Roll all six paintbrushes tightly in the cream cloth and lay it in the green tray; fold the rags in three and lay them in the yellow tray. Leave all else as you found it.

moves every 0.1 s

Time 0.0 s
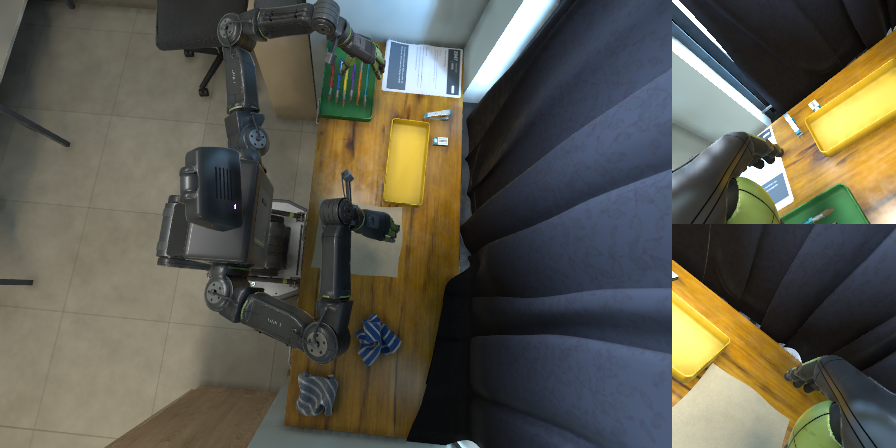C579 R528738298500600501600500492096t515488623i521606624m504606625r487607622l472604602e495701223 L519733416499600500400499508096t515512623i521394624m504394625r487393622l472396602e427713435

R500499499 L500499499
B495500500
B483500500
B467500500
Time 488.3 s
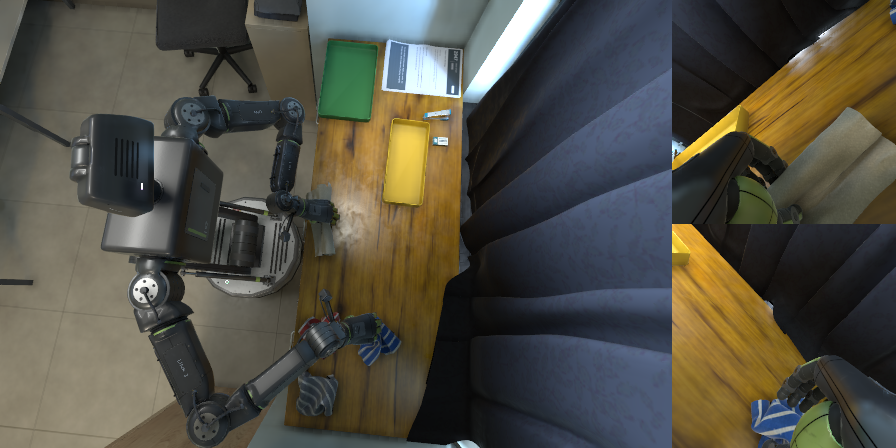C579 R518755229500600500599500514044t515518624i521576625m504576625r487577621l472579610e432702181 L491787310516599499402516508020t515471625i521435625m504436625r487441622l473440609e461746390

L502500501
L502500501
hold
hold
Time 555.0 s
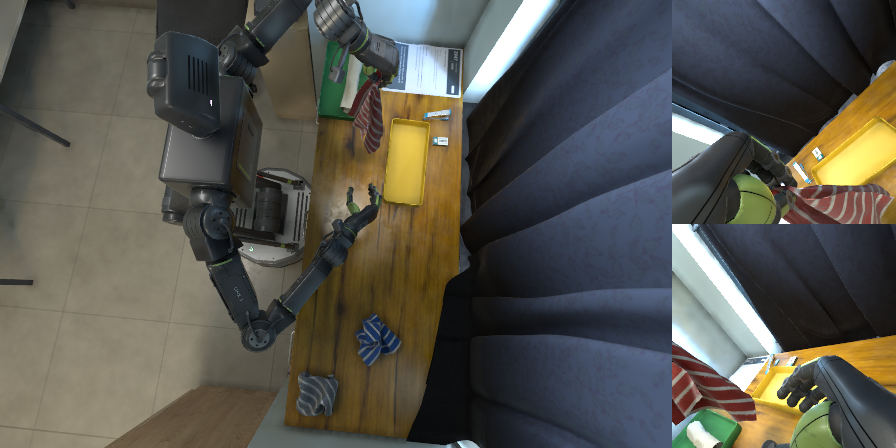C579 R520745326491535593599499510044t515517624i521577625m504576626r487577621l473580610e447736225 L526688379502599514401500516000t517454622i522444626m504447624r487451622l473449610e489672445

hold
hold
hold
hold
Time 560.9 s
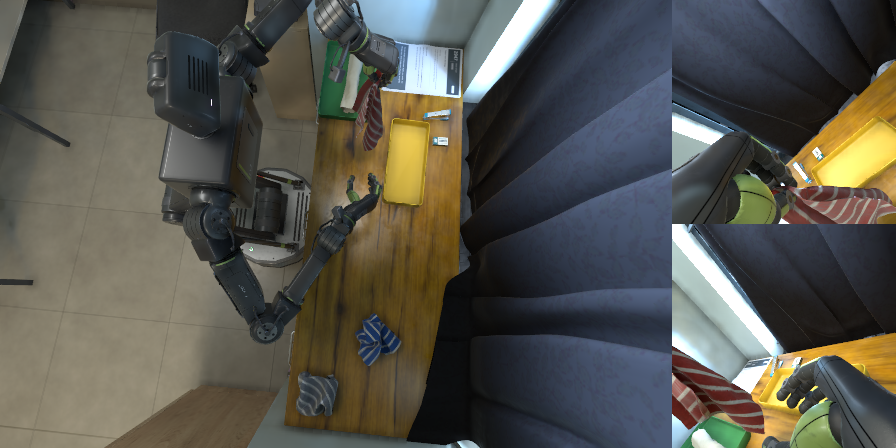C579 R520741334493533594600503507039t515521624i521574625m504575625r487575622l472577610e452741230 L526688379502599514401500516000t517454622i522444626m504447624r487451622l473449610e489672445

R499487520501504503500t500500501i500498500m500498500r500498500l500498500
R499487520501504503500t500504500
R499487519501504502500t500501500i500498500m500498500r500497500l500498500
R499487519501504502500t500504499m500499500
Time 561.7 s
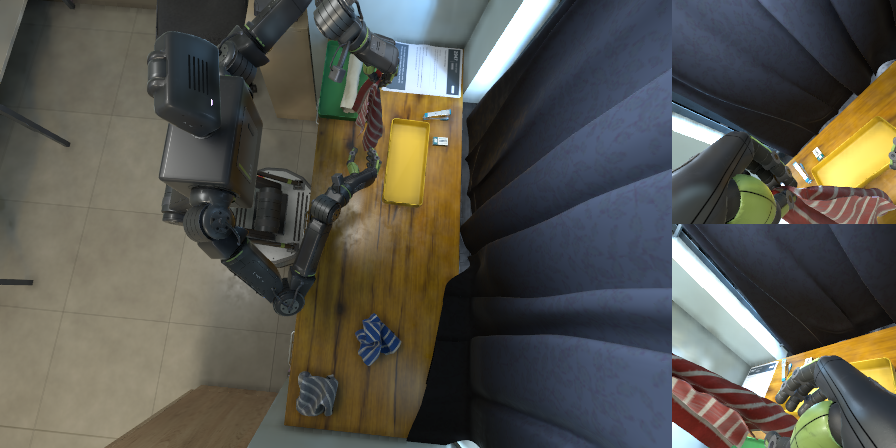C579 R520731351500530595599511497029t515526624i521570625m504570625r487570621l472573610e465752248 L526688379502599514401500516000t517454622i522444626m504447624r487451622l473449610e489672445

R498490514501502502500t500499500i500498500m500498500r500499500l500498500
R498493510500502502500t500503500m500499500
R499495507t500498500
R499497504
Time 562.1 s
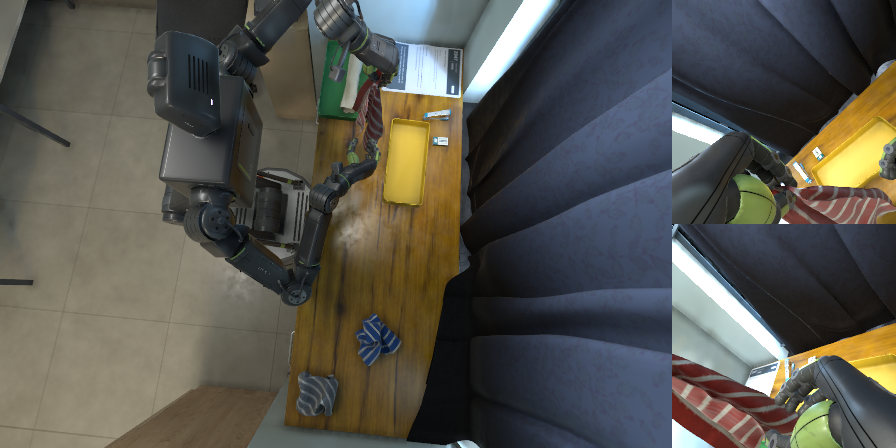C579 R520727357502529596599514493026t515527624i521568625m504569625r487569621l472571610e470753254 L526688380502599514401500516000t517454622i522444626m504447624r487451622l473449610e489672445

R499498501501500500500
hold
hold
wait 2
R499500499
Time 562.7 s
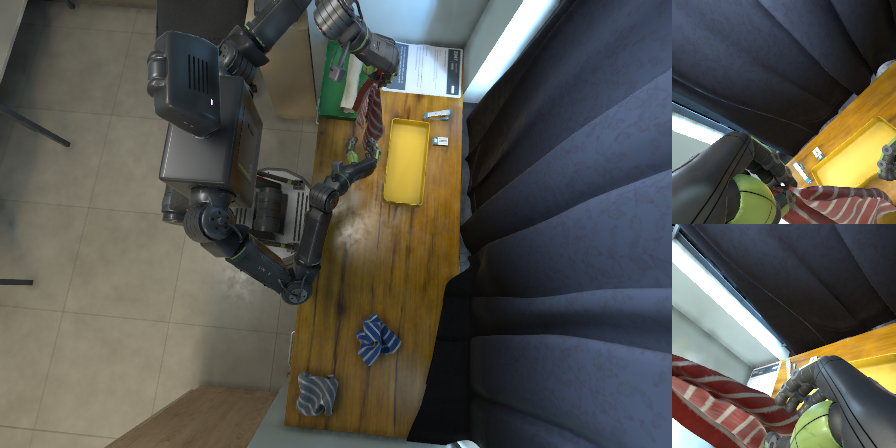C579 R520727357502528596599515493028t515525624i521568625m504569625r487569621l472571610e470753254 L526688380502599514401500516000t517454622i522444626m504447624r487451622l473449610e489672445

hold
R499500499
hold
R499499499
hold
R499499500
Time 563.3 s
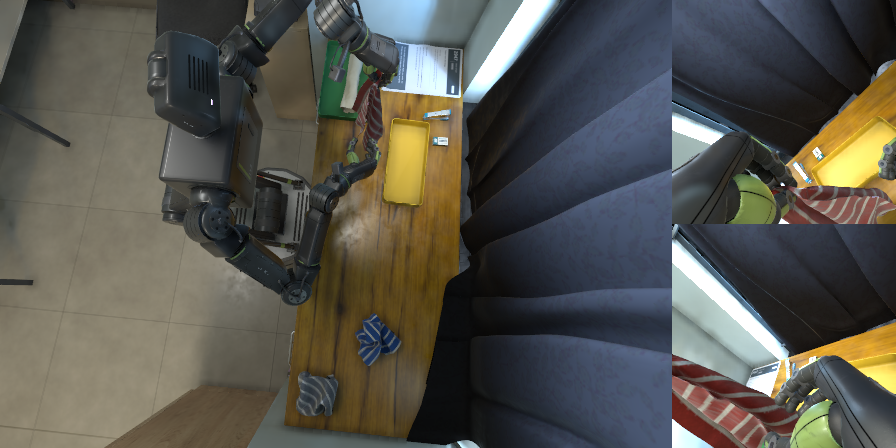C579 R520727357502528596599515493028t515525624i521568625m504569625r487569621l472571610e469753254 L526688380502599514401500516000t517454622i522444626m504447624r487451622l473449610e489672445

R499499502
R499500505t500502500
R499501507t501507499i500497500m500498500
R499502509t500502500i500499500m500499500r500499500l500499500
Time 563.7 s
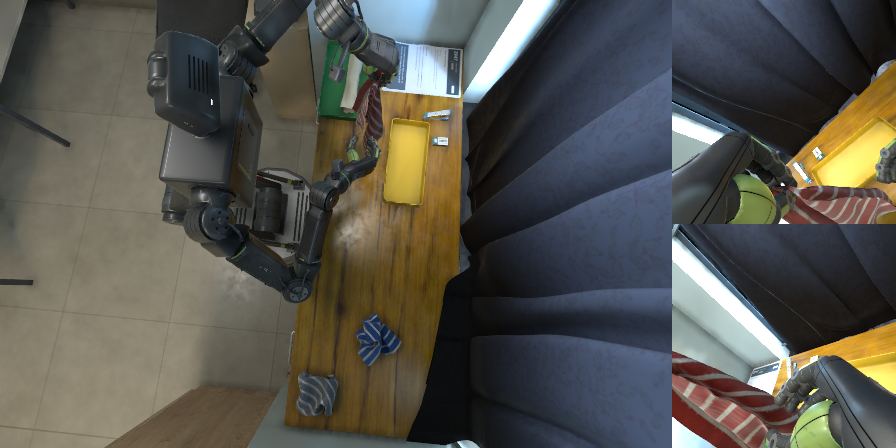C579 R520728359502528596599515493023t515529624i521567625m504568625r487569621l472571610e470754256 L526688380502599514401500516000t517454622i522444626m504447624r487451622l473449610e489672445

R499502511499500499500t500505499i500497500m500498500
R500502511t500498501i500501500r500499500
R500502512
R500502511t500497501i500501500r500499500l500499500
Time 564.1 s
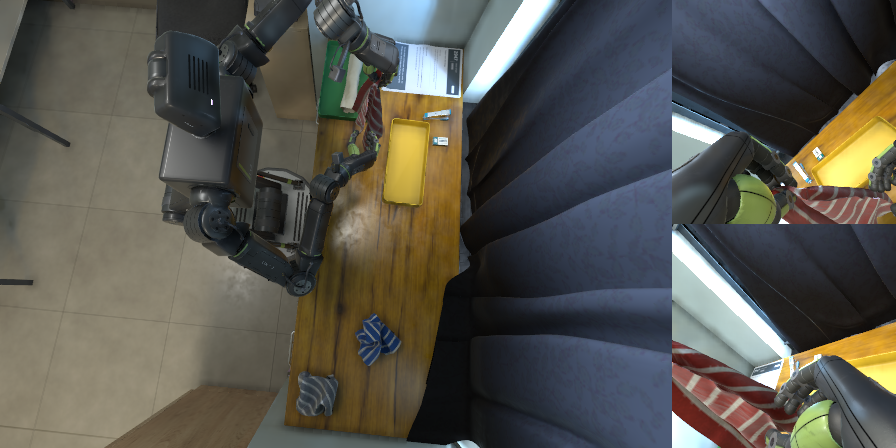C579 R521729364502529596599514493024t515528624i521567625m504566625r487568621l472570610e472755260 L526688380502599514401500516000t517454622i522444626m504447624r487451622l473449610e489672445

R499501509
R499501507
R499501505
R499500503
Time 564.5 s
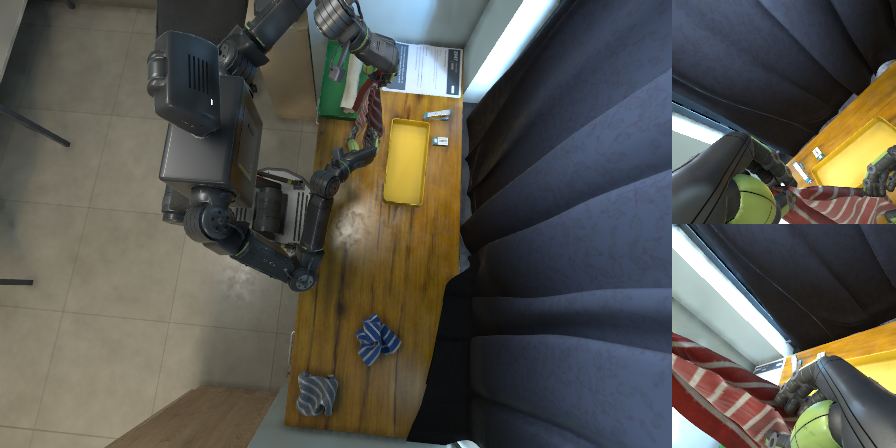C579 R521730367502529596599514493024t515527625i521567625m504566625r487567621l472569610e473756264 L526688380502599514401500516000t517454622i522444626m504447624r487451622l473449610e489672445

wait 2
R499499499
hold
Rt500503499r500499500l500498500
Rt500508498i500497499m500499499
Rt500504500i500496500m500496500r500496500l501496500
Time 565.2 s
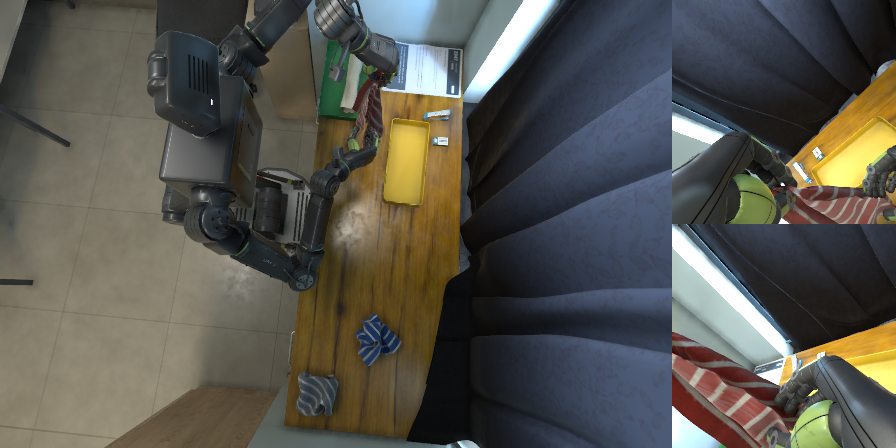C579 R521730367503529596599514493021t515530624i521566625m504566625r487566621l472568610e473756264 L526688380502599514401500516000t517454622i522444626m504447624r487451622l473449610e489672445

hold
Rt500501501i500498501m500496501r500495500l500494500
R499499499500501500500t500503500i500496500m500496500r500495500
Rt500504500i500495500m500495500r500495500l500494500
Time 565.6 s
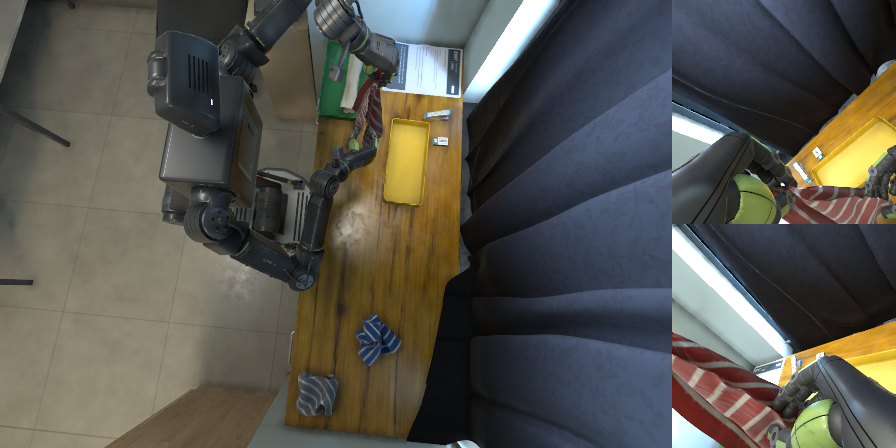C579 R521730367503529596599514492012t515534624i521561625m504560625r487560621l472561610e472756264 L526688380502599514401500516000t517454622i522444626m504447624r487451622l473449610e489672445

R499499500t500504500i500495500m500495500r500495500
Rt500503500i500495500r500497500
Rt500505498i500497499m500499499r500495500l500496500
Rt500504500i500495500m500495500r500496500l500495500
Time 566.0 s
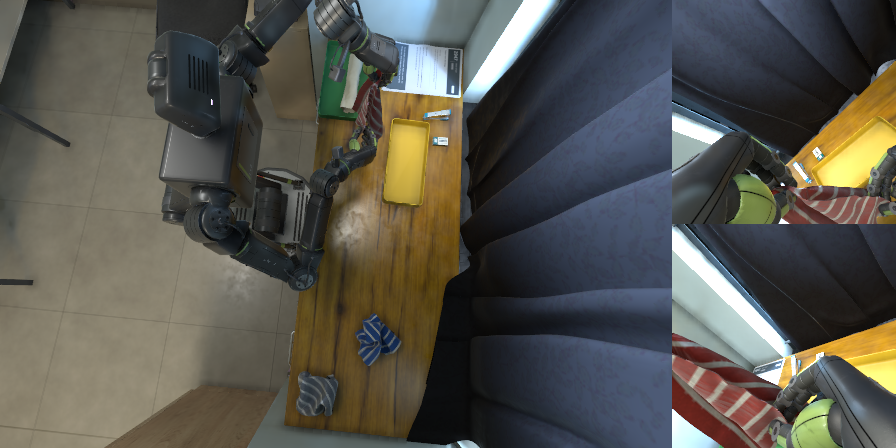C579 R521730367503529596599514492002t515539623i521556625m504556625r487555622l472556610e472757264 L526688380502599514401500516000t517454622i522444626m504447624r487451622l473449610e489672445

R499499499i500496500r500495500l500494499
Ri500496500r500495500l500494499
Rt500504500i500494499m500495499r500495500
Rt500505500m500495500r500496500
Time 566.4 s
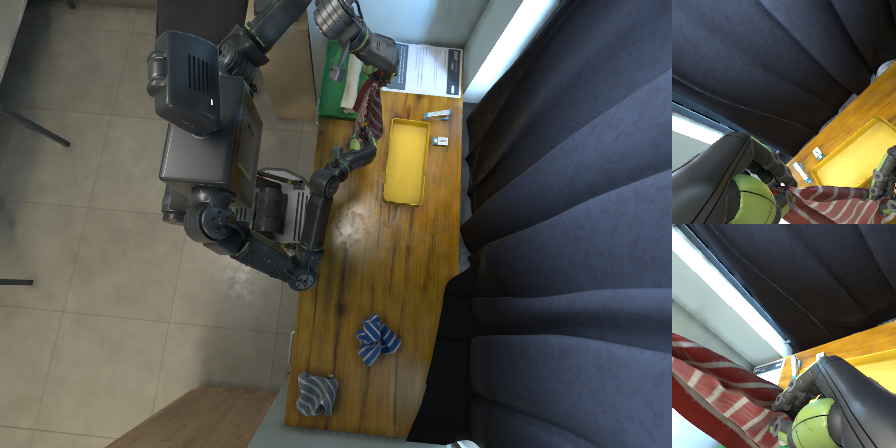C579 R521730367503529596599514492000t515539625i522553626m504551625r487549622l472550609e472757264 L526688380502599514401500516000t517454622i522444626m504447624r487451622l473449610e489672445

Rt500506500i500494499m500495500
Rt500508498i499496499m500498499
Rt501517494i498490497m500496497
Rt502525490i498486495m500493496
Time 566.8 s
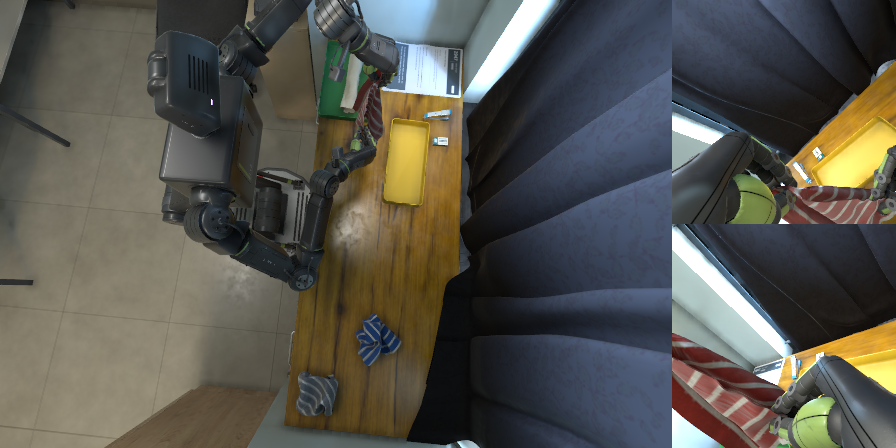C579 R521730367503529596599514492000t515540625i521552626m504550626r487547622l472549609e472757264 L526688380502599514401500516000t517454622i522444626m504447624r487451622l473449610e489672445

Rt502526489i498485494
hold
hold
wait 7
R500498498499499500500 L499500500
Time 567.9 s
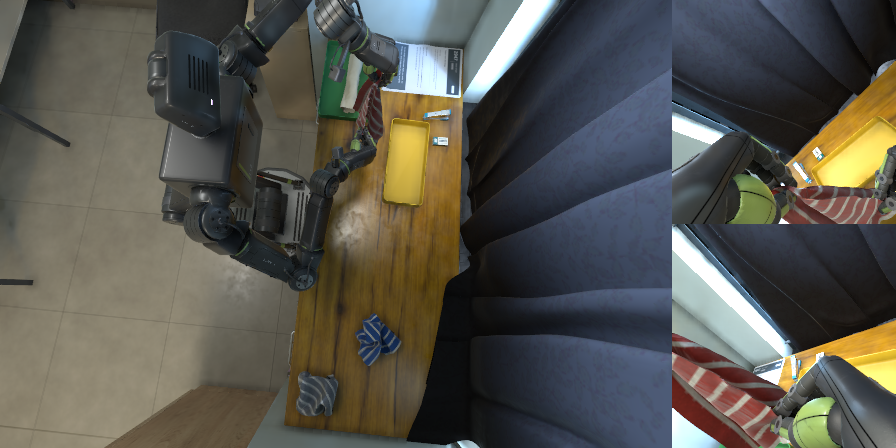C579 R521730367503529596599514492000t514541625i519551626m503549626r487547622l472549609e472756264 L526688380502599514401500516000t517454622i522444626m504447624r487451622l473449610e489672445

R500497496496499500500 L500501501500501500500e496498504
R501496493493498499500 L501503503e493497507
R502495491491498499500 L501505504500501500500e493499508
R503495489489497499500 L502507505499502500500
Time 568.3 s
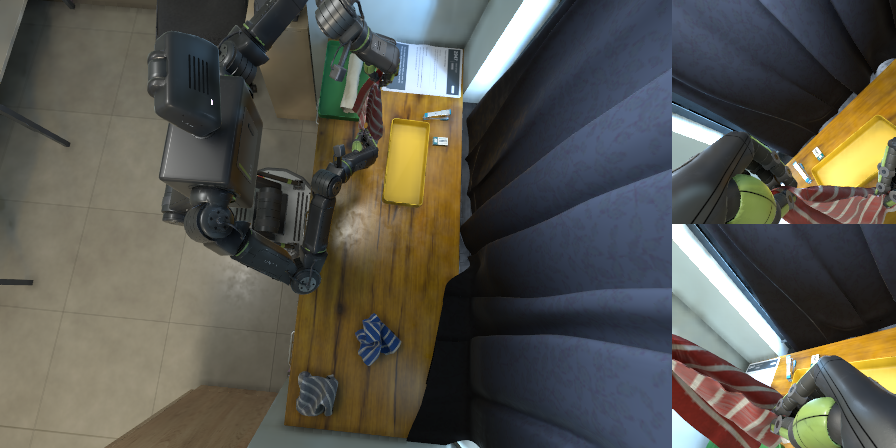C579 R522729365501538593599512494000t514541625i519551626m503549626r487547622l472549609e476751262 L527690381502599514401500517000t517454622i522444626m504447624r487451622l473449610e487672448

R503494487486497499500 L503507505499502500500
R504493487485496499500 L503508506499502500500
R504492487485496499500 L503508506499502500500
R504492488485496499500 L503508506499502500500
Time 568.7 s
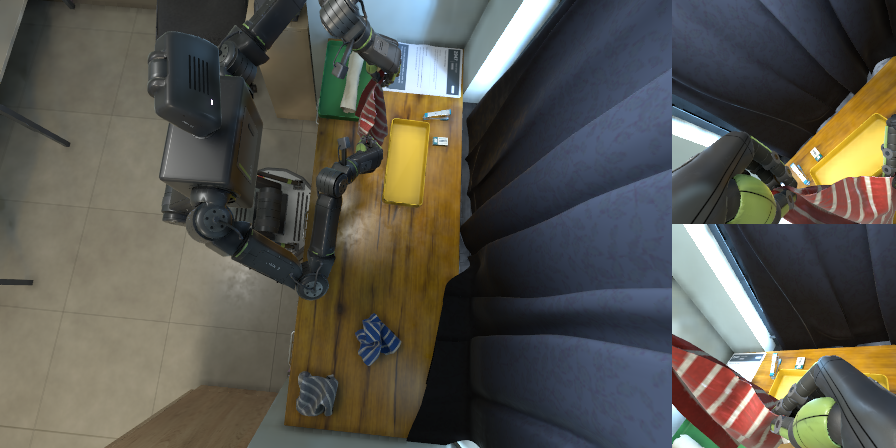C579 R524728359497556583599510496000t514541625i519551626m503549626r487547622l472549609e483740258 L529694383502599512402500520000t516454622i522444626m504447624r487451622l473449610e486675451

R504491488486496498500 L503508506
R504490489486496498500 L503509506500502500500
R504489490485497499500 L504509505499502500500
R504488492485497499500 L504509504499502501500
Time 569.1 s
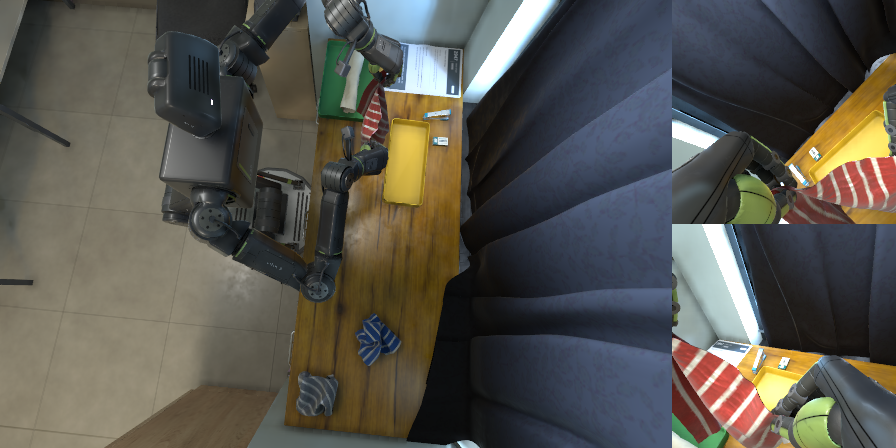C579 R526724354495573568600507500000t514542625i519551626m503549626r487547622l472549609e489728257 L531698386503599511403500523000t516454622i522444626m504447624r487451622l473449610e484679454

R504487492485497498500 L504508505498501501500
R505486492486498497500 L504508505498501500500
R505485493486498497500 L504508504498501500500
R505483494485497498500 L505509504499502500500
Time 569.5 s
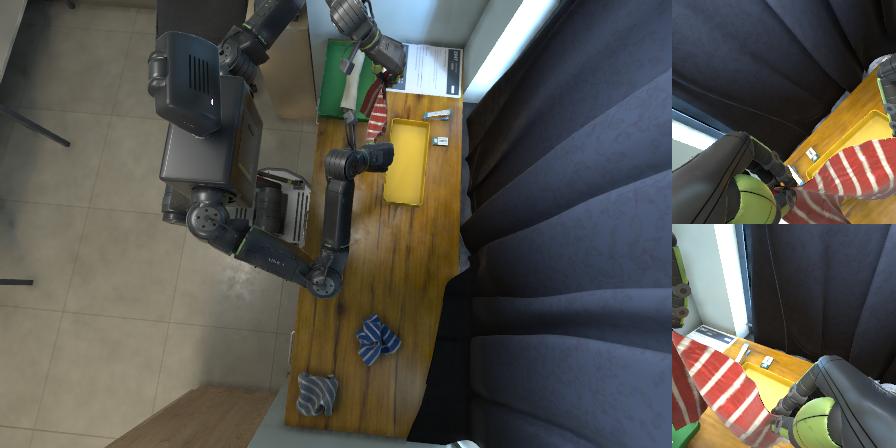C579 R528719350495586551600504502000t514542625i519552626m503549625r487547622l472549609e493716260 L533702388502600508403500525000t516454622i522444626m504447624r487451622l473449610e483683457

R505483495485497498500 L505509504499502500500
R505483495485498497500 L505509504498501500500
R505483495486498497500 L505509504498501500500
R504485495488498498500 L504508503499501500500
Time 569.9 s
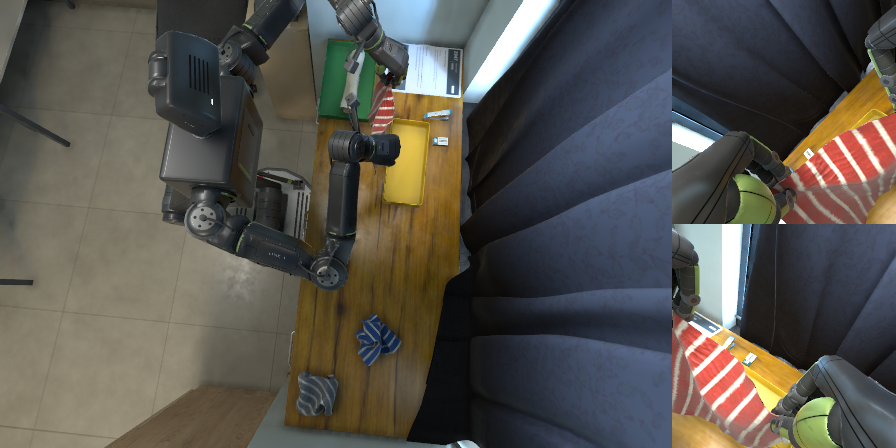C579 R531714348497594533600502505000t514542625i519552626m503549625r487547622l472549609e497704265 L535706390501600506404500526000t516454622i522444626m504447624r487451622l473449610e482686459

R503488496490498499500 L503506502499501500500
R502491497492499499500 L502504501499501500500
R501493497494499499500 L501502500
R500496498
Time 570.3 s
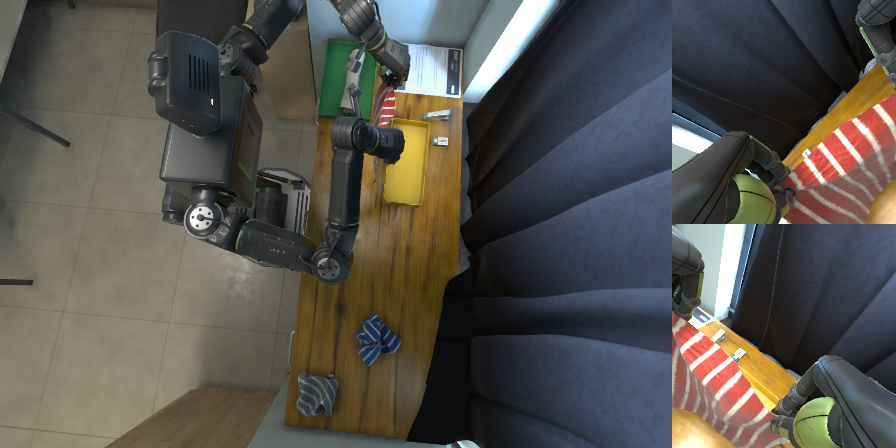C579 R533709346498598518600501507000t514542625i519552626m503549625r487547622l472549609e498697268 L537709391501600504404500528000t516454622i522444626m504447624r487451622l473449610e481688460

R499498499499500499500
R499499499 L499499499
hold
hold
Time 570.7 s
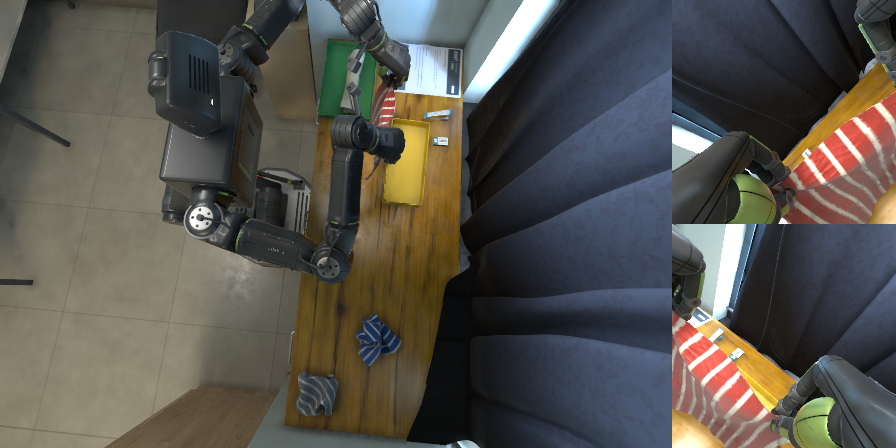C579 R533709346499598517600500507000t514542625i519552626m503549625r487547622l472549609e498697268 L537709391501600504404500528000t516454622i522444626m504447624r487451622l473449610e481688460

hold
hold
hold
hold
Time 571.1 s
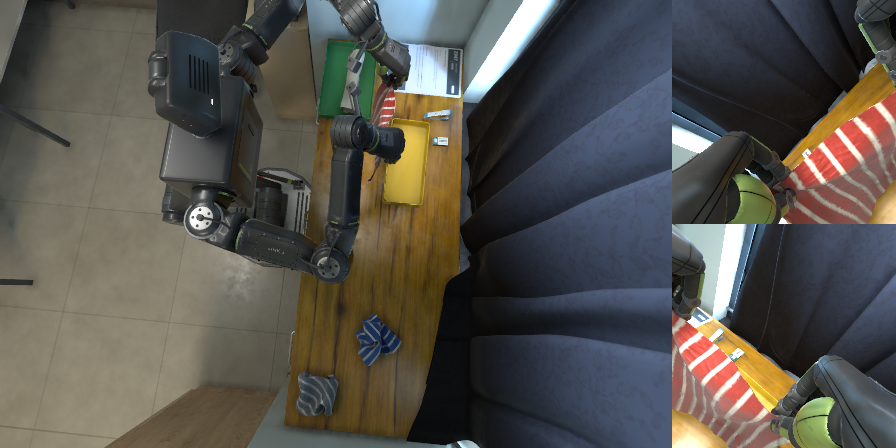C579 R533709346499598518600500507000t514542625i519552626m503549625r487547622l472549609e498697268 L537709391501600504404500528000t516454622i522444626m504447624r487451622l473449610e481688461

L498498497
hold
hold
hold
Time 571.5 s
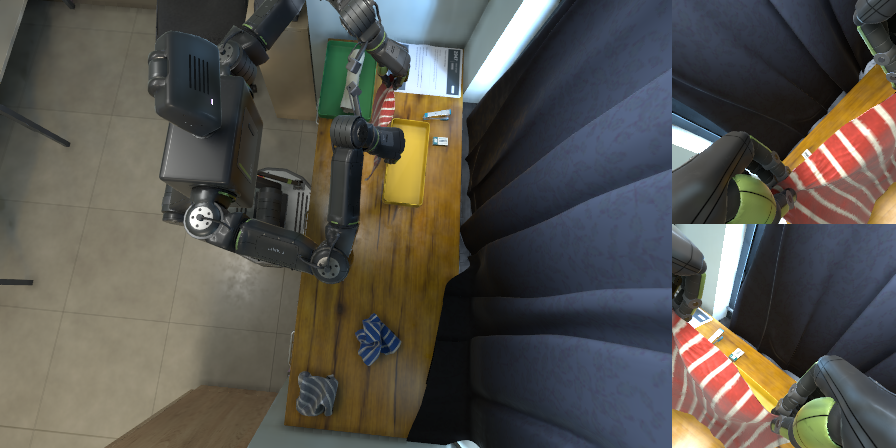C579 R533709346499598518600500507000t514542625i519552626m503549625r487547622l472549609e498697268 L537709391501600504404500528000t516454622i522444626m504447624r487451622l473449610e481688460

hold
L499499499
hold
hold
